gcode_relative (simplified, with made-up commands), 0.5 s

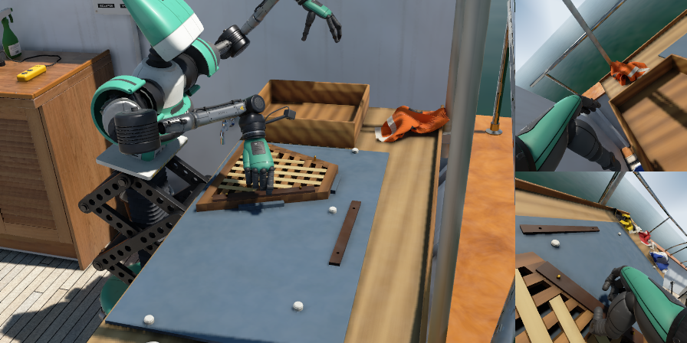R 484 -247 905, -1 1 -100, 47 -88 -1, 20, tips 17 22 107, 17 71 108, 7 43 74, -10 40 66, -22 39 59. L 461 473 1101, 0 0 -100, -100 0 0, 96, tips 15 12 123, 21 -106 124, 4 -106 125, -12 -107 122, -28 -104 102. Base. Camera 923 -1483 1677, -31 82 -48, 95 32 -6

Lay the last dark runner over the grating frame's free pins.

T1 G91 G1 X71.7 Y-25.1 Z1.0 A-0.1 B-0.5 C19.9 S19.8
